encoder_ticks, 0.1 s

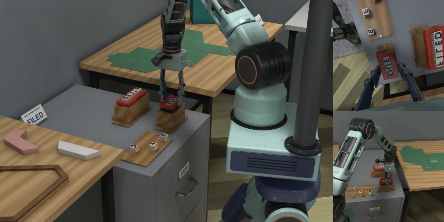R joints 46 53 -14 88 16 40 -140, 340 -459 817, -1 0 -100, 96 -29 -1, 52. Torso joints 379. Base. Camera 40 1317 1694, 16 -87 -46, -98 -18 0
2576,2655,1893,3053,2233,2507,450,52,379,0,0,2048

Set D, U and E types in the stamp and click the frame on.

2578,2664,1893,3034,2231,2530,453,44,379,0,0,2048
